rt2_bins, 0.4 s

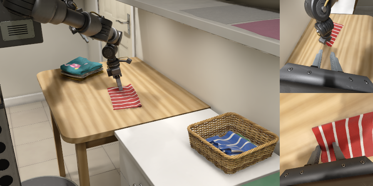R 528 55 15, 18 -9 -98, -23 -97 4, 40. L 426 214 257, 33 -61 -72, -94 -13 -33, 26. Camera -36 -1467 691, 37 83 -40, 91 -42 -2

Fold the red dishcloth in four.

0 128 127 128 128 128 128 189 128 128 128 128 128 128 195
